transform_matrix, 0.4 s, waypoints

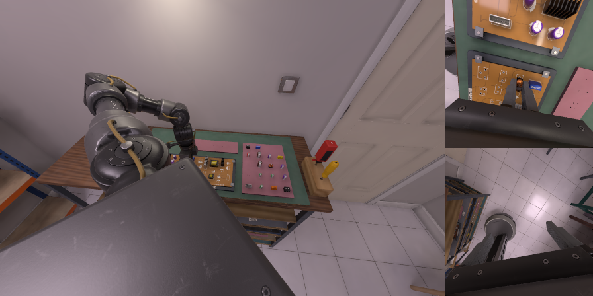R 451 -444 385, 0 0 -100, 0 -100 0, 110. L 251 556 60, 0 0 -100, 67 74 0, 12. Base. Head 54 47. Camera 97 65 684, 40 56 -73, 81 -59 0
right matrix: 1.000 -0.001 0.000 0.451 -0.001 -1.000 0.000 -0.444 0.000 0.000 -1.000 0.385; gripper: 0.110
left matrix: -0.744 0.668 -0.002 0.251 0.668 0.744 0.001 0.556 0.002 0.000 -1.000 0.060; gripper: 0.012
base: 0.000 0.000 0.000
head: 0.942 0.813

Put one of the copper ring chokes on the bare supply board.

left matrix: -0.748 0.664 0.006 0.251 0.664 0.748 -0.001 0.556 -0.005 0.003 -1.000 0.059; gripper: 0.000
head: 0.939 0.813
